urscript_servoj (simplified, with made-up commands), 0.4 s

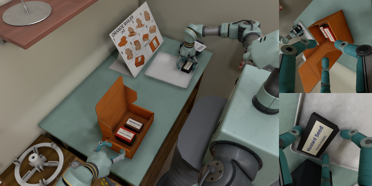R joints 46 76 -62 87 -125 88 165, 400 -550 25, 0 0 -100, 100 -3 0, 82, tips 0 -60 147, 38 22 147, -37 21 147. L joints 41 67 -48 114 -85 71 102, 404 199 159, 3 -79 -62, -2 62 -79, 44, tips 0 30 146, 26 -15 147, -26 -15 146. Torso joints 408. Base. Camera 137 451 933, 33 -55 -76, -86 -51 -1
right: servoj([0.7950, 1.3333, -1.0847, 1.5233, -2.1801, 1.5347, 2.8866])
right: rq_move(109)
right: set_thumb([0.000, -0.060, 0.147])
right: set_index([0.038, 0.022, 0.147])
right: set_middle([-0.037, 0.021, 0.147])
left: servoj([0.7120, 1.1614, -0.8329, 1.9934, -1.4878, 1.2370, 1.7803])
left: rq_move(176)
left: set_thumb([0.000, 0.030, 0.146])
left: set_index([0.026, -0.015, 0.147])
left: set_middle([-0.026, -0.015, 0.146])
set_torso([0.408])
set_base([0.000, 0.000, 0.0000])

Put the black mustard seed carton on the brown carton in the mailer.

right: servoj([0.7963, 1.3330, -1.0854, 1.5225, -2.1806, 1.5362, 2.8857])
right: rq_move(131)
right: set_thumb([0.000, -0.049, 0.147])
right: set_index([0.033, 0.019, 0.148])
right: set_middle([-0.034, 0.019, 0.147])
left: set_index([0.026, -0.015, 0.146])
left: set_middle([-0.027, -0.015, 0.147])
set_base([0.000, 0.000, -0.0002])
